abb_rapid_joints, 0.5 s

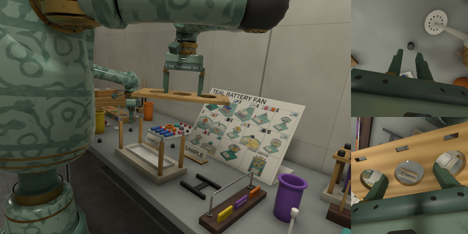R joints 95 49 -90 124 127 -110 73, 375 -185 286, 0 0 -100, -62 78 0, 93. L joints 52 44 -67 85 90 -93 33, 477 285 60, 2 -2 -100, 54 84 -1, 29. Torso joints 407. Base. Camera -97 -669 395, 66 71 -26, 74 -66 7
T_ROB_R: MoveAbsJ [95.5,48.5,-90.1,124.3,126.7,-110.1,73.0], vmax, fine, tool0;
T_ROB_R: g_MoveTo 93.5;
T_ROB_L: MoveAbsJ [52.1,44.2,-66.9,85.2,89.9,-93.4,32.5], vmax, fine, tool0;
T_ROB_L: g_MoveTo 28.6;
Set_torso [406.8];
Set_base [0.0,0.0,0.0];

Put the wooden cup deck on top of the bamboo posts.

T_ROB_R: MoveAbsJ [96.8,29.8,-96.7,120.7,120.7,-101.2,104.3], vmax, fine, tool0;
T_ROB_R: g_MoveTo 84.7;
T_ROB_L: MoveAbsJ [52.0,42.8,-67.7,82.6,89.3,-93.9,32.6], vmax, fine, tool0;
Set_base [0.1,-0.1,0.0];
